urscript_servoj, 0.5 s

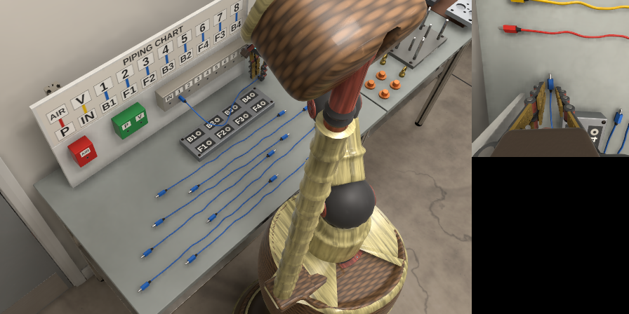R joints 17 47 23 61 -2 48 55, 738 -223 28, 1 -4 -100, -94 -34 0, 23. Torso joints 266. Base. Camera -272 497 1287, 48 -30 -83, -50 -87 2
servoj([0.2950, 0.8243, 0.3959, 1.0576, -0.0431, 0.8345, 0.9583])
rq_move(211)
set_torso([0.266])
set_base([0.000, 0.000, 0.0000])

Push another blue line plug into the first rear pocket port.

servoj([0.2954, 0.8379, 0.3991, 1.0508, -0.0417, 0.8235, 0.9574])
set_base([0.000, 0.000, 0.0001])
